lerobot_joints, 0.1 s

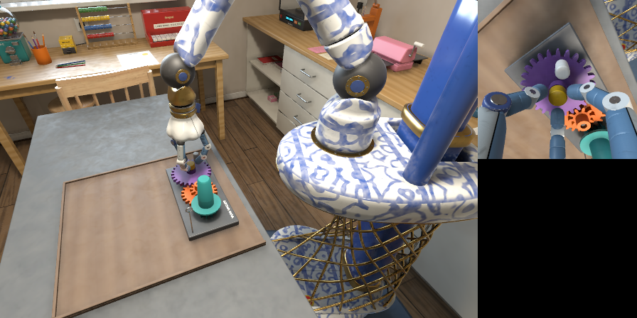R joints 22 33 30 118 -27 36 -112, 464 21 84, 0 0 -100, -75 66 0, 28, tips 0 -22 147, 19 11 146, -19 11 146. Torso joints 526. Base. Camera 335 614 570, -1 -78 -63, -100 0 0
{"j1.pos": 21.8, "j2.pos": 33.0, "j3.pos": 29.8, "j4.pos": 117.7, "j5.pos": -27.4, "j6.pos": 35.7, "j7.pos": -112.2, "grip.pos": 20, "thumb_x.pos": 0.0, "thumb_y.pos": -22.0, "thumb_z.pos": 147.1, "index_x.pos": 19.2, "index_y.pos": 10.8, "index_z.pos": 146.1, "middle_x.pos": -18.8, "middle_y.pos": 11.1, "middle_z.pos": 146.3, "t1.pos": 526.2, "forward.pos": 0.0, "left.pos": 0.0, "turn_left.pos": 0.0}

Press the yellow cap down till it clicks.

{"j1.pos": 21.4, "j2.pos": 33.4, "j3.pos": 29.4, "j4.pos": 117.8, "j5.pos": -27.8, "j6.pos": 35.2, "j7.pos": -111.8, "grip.pos": 20, "thumb_x.pos": 0.0, "thumb_y.pos": -22.1, "thumb_z.pos": 147.1, "index_x.pos": 19.5, "index_y.pos": 10.9, "index_z.pos": 146.0, "middle_x.pos": -19.0, "middle_y.pos": 11.4, "middle_z.pos": 146.2, "t1.pos": 526.3, "forward.pos": 0.1, "left.pos": 0.0, "turn_left.pos": 0.0}
